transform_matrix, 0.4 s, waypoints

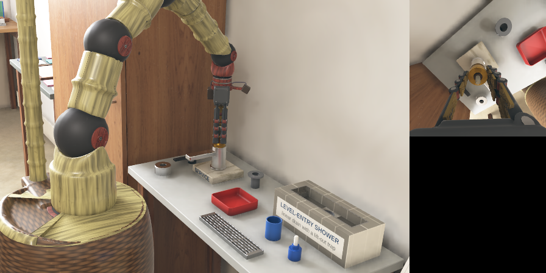R 614 270 147, 0 0 -100, -56 -83 0, 47. Base. Camera -379 -1190 810, 50 79 -36, 85 -53 3
matrix: 0.828 -0.561 0.000 0.614 -0.561 -0.828 0.000 0.270 0.000 0.000 -1.000 0.147; gripper: 0.047
base: 0.000 0.000 0.000

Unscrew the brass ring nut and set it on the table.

matrix: 0.980 0.198 0.000 0.614 0.198 -0.980 0.004 0.270 0.001 -0.003 -1.000 0.151; gripper: 0.038
